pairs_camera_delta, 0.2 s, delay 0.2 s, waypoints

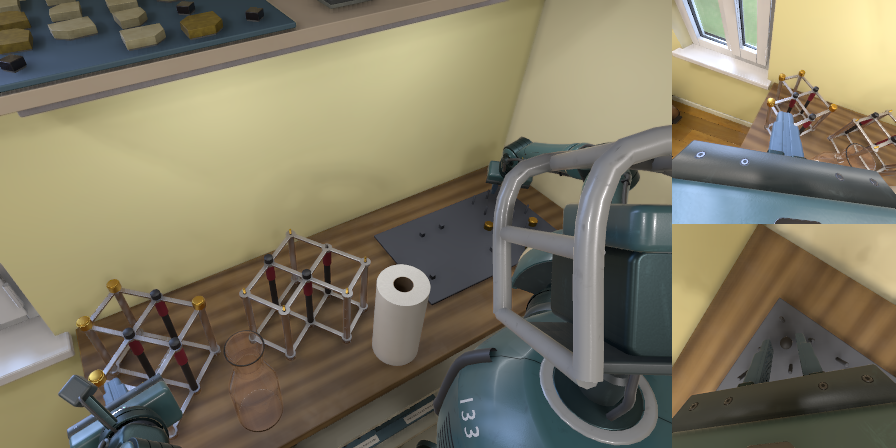R 471 -95 1341, 12 37 92, 97 17 -19, 33. L -294 221 628, -54 -11 84, 78 -44 44, 0. Base. Camera 906, -1 -73 -69

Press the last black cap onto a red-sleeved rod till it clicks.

R: position x=+1 y=+15 z=+14 rotation rx=+0.5 ry=+0.4 rz=+0.4 | base forward=+0 left=+1 turn_left=+0.0
